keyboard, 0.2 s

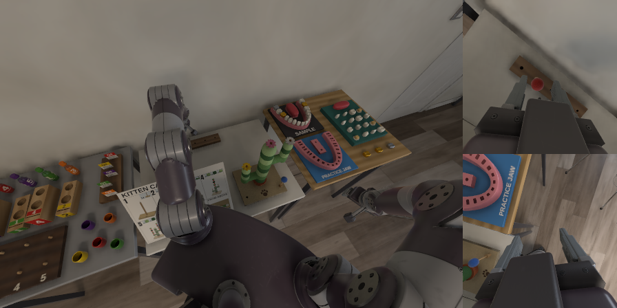R 492 670 219, 31 90 30, 71 -1 -70, 78. L -290 747 631, -28 92 26, 67 0 74, 52. Base. Head 25 57. Camera 889, 0 84 55, 100 0 0

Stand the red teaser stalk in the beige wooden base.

L> d1 f5 s2
